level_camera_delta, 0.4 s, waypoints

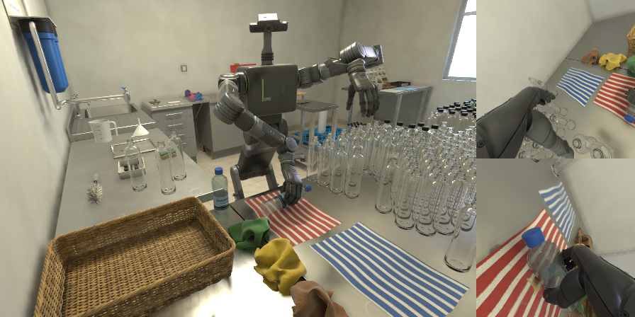R 179 558 902, -36 91 -18, 45 1 -89, 50, tips 16 14 125, 21 79 125, 4 80 126, -12 78 121, -27 75 109. L 436 211 948, 0 100 0, -12 0 99, 96, tips 15 12 123, 21 -106 124, 4 -106 125, -13 -107 122, -28 -104 102. Base. Camera 604, -2 38 93, 100 4 0

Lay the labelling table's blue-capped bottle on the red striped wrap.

R500502500499500501485t498524495i500487498m500492498r500498500l500500500 L500500500500500500500 B500500500
